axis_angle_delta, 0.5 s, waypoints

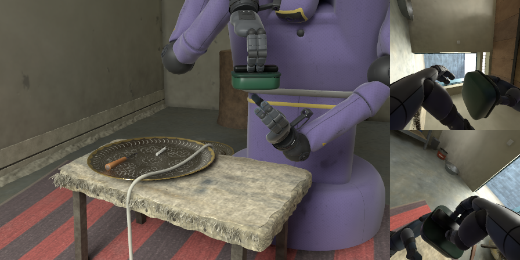R 541 -60 601, 0 1 -100, 94 35 0, 21, tips 17 24 104, 26 61 106, 7 61 106. L 537 -48 518, 24 -66 71, -94 -34 1, 83, tips 17 17 101, 26 -98 103, 7 -98 103. Camera 1345 117 688, -90 -35 -27, -36 93 -1

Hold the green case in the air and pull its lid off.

right position: -0.3 0.8 -3.6; rotation: 0.07 0.10 0.99 0.5; gripper: 0.7; thumb: 0.6 4.2 -2.6; index: 0.0 -3.2 -1.8; middle: 0.0 -1.8 -0.7
left position: 0.0 0.0 0.0; gripper: 6.7; thumb: 0.0 -2.5 0.5; index: 0.0 1.9 0.4; middle: 0.0 1.1 0.3
